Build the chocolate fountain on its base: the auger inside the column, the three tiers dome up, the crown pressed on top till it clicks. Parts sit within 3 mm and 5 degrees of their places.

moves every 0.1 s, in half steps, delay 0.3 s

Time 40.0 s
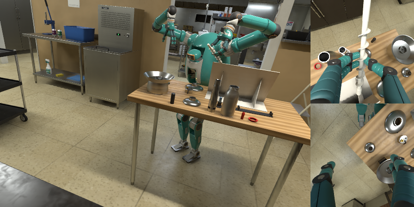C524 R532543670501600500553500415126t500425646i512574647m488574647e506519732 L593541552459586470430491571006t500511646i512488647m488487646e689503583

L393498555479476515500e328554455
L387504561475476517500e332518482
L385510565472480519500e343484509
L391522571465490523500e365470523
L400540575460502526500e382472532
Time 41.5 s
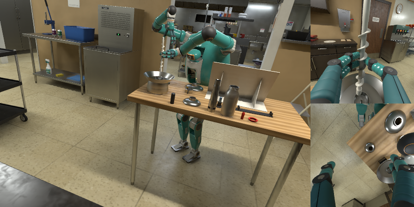C524 R532543670501600500553500415126t500425646i512574647m488574647e506519732 L518561599434502425425499566006t500511646i512488647m488487646e588516591

hold
hold
L502510503
L503518505503500501500e490504511
L502520503e489500516
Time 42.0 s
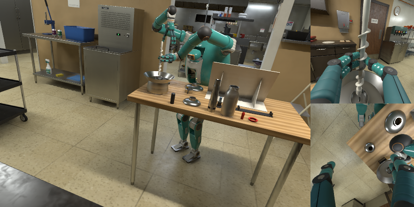C524 R532543670501600500553500415126t500425646i512574647m488574647e506519732 L517567599434500425425500566006t500511646i512488647m488487646e584516595

L499518503e490500515
L500520500e490502515
L500522500500500500500e489504513
L500520500e489504513
L500518500e491504512
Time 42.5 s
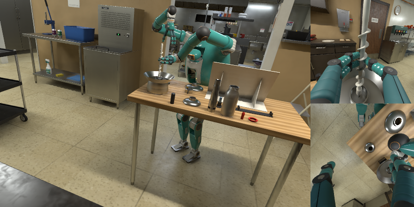C524 R532543670501600500553500415126t500425646i512574647m488574647e506519732 L518571600434500425425498566006t500511646i512488647m488487646e582517598

Le495502507
hold
hold
hold
Lt500493498i500506498m500505498
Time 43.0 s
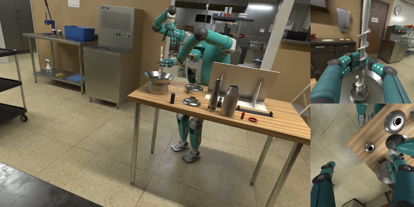C524 R532543670501600500553500415126t500425646i512574647m488574647e506519732 L518575600434500425425498566006t500511646i512488647m488487646e580518601

Lt500501500i500501500m500501500
Lt500501500i500498500m500498500
Lt500502500i500497500m500497500
L500502500t500503500i500496500m500496500
Lt500509499i500493499m500492500
Lt500516499i500486499m500485500
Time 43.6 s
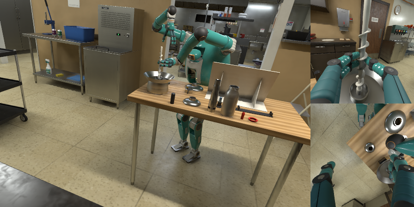C524 R532543670501600500553500415126t500425646i512574647m488574647e506519732 L518576600434500425425498566010t500513646i512487648m488486647e580518601

Lt500522499i500479499m500478500
Lt500521500i500478500m500479500
Li500485500m500487500
hold
hold
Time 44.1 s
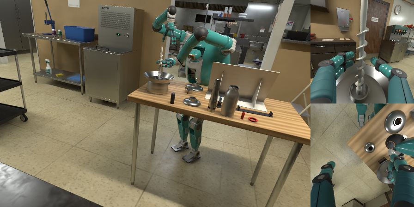C524 R532543670501600500553500415126t500425646i512574647m488574647e506519732 L518576600434500425425498566053t500535646i512466647m488464647e580518601

hold
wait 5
L508500509e496494509
L523498524e489486525
L537496536e484478540
L549494543500496500500e481474551
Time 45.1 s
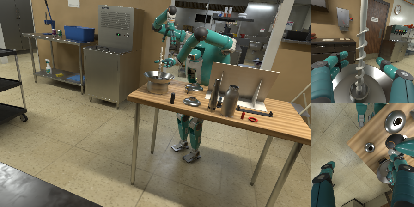C524 R532543670501600500553500415126t500425646i512574647m488574647e506519732 L518576600434500425425498566066t500542646i512459647m488459647e580518601

L557490522503486498500e490466546
L564486479510472494500e506450529
L571480440517458493500e521432513
L581476413520446491500e534420506
L585474399521440492500e547424486
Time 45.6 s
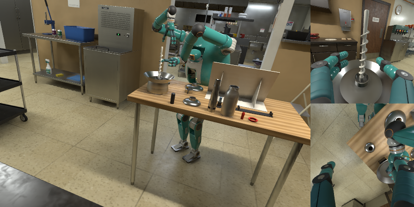C524 R532543670501600500553500415126t500425646i512574647m488574647e506519732 L528575608436502423423498564066t500542646i512459647m488459647e576512611

L584474398524440493500e561444453
L584474398525440495500
L585478395526440497500
L581474397523440500500
L581474397523442503500
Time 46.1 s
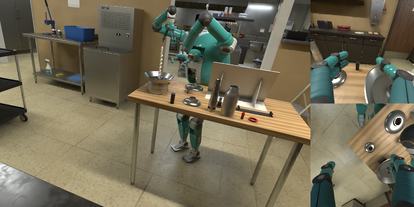C524 R532543670501600500553499415126t500425646i512574647m488574647e506519732 L550568586478520404402497522066t500542646i512459647m488459647e587493608

L583476396522442506500
L585474395521442508500
L583478396522444510500
L581482397520446511500
L572500409515454510500
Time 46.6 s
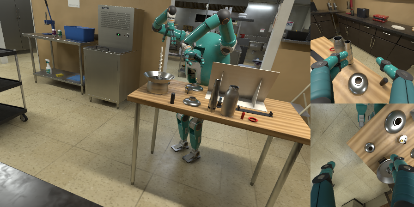C524 R532543670501600500553499415126t500425646i512574647m488574647e506519732 L574563557530541414406498466066t500542646i512459647m488459647e610489588

L557530432509470507500
L540548453504484502500e521542469
L523546472e513540474
L512532488500498500500
L503516498
